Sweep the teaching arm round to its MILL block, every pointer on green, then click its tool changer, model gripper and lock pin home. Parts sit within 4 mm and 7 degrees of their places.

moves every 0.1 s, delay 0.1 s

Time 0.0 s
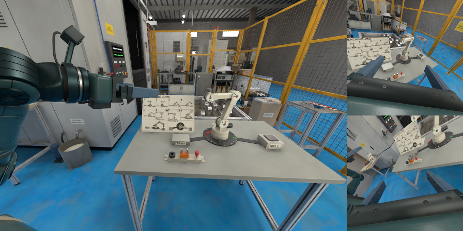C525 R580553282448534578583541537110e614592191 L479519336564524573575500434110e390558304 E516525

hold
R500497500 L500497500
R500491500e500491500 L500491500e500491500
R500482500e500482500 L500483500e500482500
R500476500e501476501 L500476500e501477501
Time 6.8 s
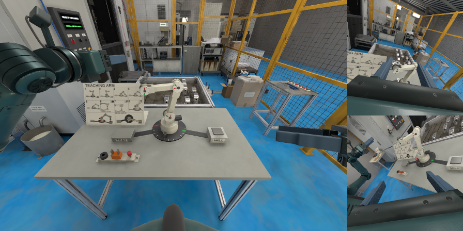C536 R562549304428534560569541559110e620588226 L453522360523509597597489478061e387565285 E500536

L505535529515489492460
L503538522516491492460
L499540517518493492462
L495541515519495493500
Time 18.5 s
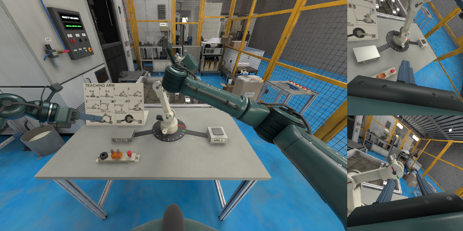C536 R515531390528503596569430482058e567552313 L426577348567558547572468438000e369562252 E500536

R469495510500501493500 L468547492500507515500
R475495508500500495500 L467548493500507516500
R484497505500500497500 L468548495499507517500
R491498503 L470548497499507517500
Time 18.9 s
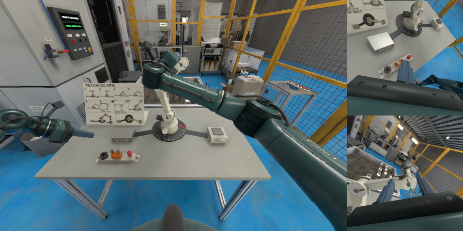C536 R502529395529500596561423481058e553547314 L412597344557571541570484430000e369561248 E500536

R496500502500499499500 L477550501499506515500
L485551504499505512500
L497544508499503508500
L505535509500501504500
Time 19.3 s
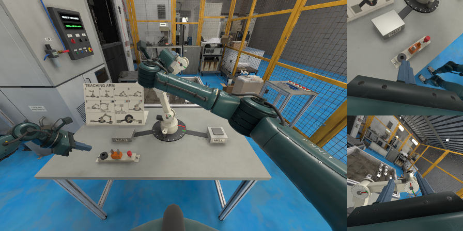C536 R499528396529499596560422482058e550546313 L402618344544583535565498424000e371567251 E500536

R500500500 L506520507
L503507502500500501500
L500499500
L500499500
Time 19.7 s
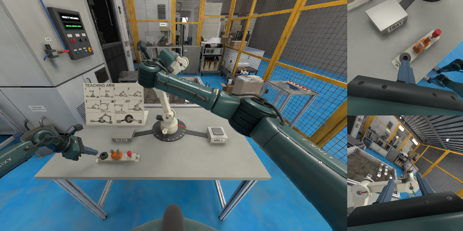C536 R499528396529500596560422482058e550546313 L403628347541585534564500423000e374573254 E500536

R501500502 L500499501500500500540
R508498512499501501500 L500500500500500500540
R515497522499502501500 L500500500500500500540
R515497525500502501500 L500500500500500500540
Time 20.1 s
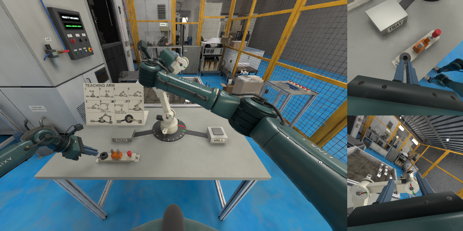C536 R501528398529500596560422482058e550546313 L403628347541585534564500423013e374573254 E500536

R511498524 L500500500500500500534
R507498520
R505499515
R502500508
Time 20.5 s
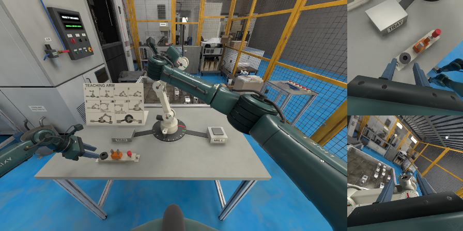C536 R506527408531501595561423481058e548544313 L403628347541585534564500423049e374573254 E500536

hold
hold
hold
R501501500500500500460
R501501500500500500460
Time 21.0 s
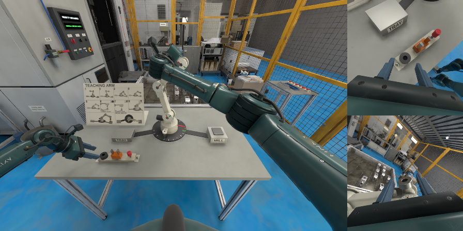C536 R507527410531500595561423481058e547543313 L403628347541585534564500423056e374573254 E500536

R500500500500500500460
R500500500500500500460
R500500500500500500460
hold
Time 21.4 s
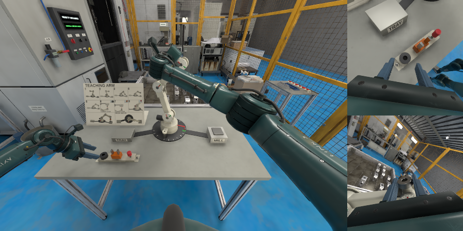C536 R507527410531501595561423481036e548543313 L403628347541585534564500423056e374573254 E500536

R500500500
hold
Re502492500 Le500500501
Re504486500
R501499500501500505500
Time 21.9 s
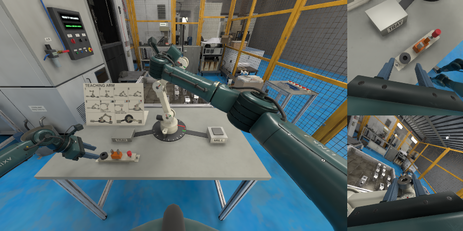C536 R507527410531500595561423481036e548542313 L403628347541585534564500423056e374573254 E500536

R503497499504500513500
R505495499505500518500
R505495499505499520500
R505496499505499520500
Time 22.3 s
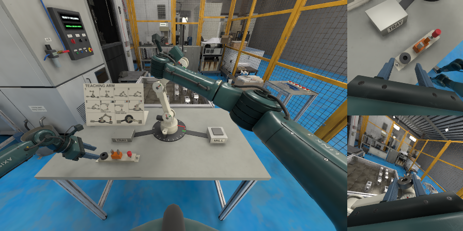C536 R508526410531500595574436476036e549541313 L403628347541585534564500423056e374573254 E500536

R505496499505499519500
R505496499504499519500
R505497499504498519500
R506497499505498519500
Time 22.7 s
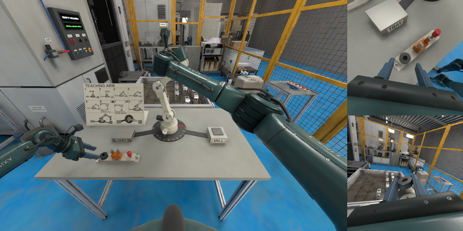C536 R511525409531501595588461472036e552543314 L403628347541585534564500423056e374573254 E500536

R506497499505499520500
R506498499505499519500
R505498499505499519500
R506499499505498519500
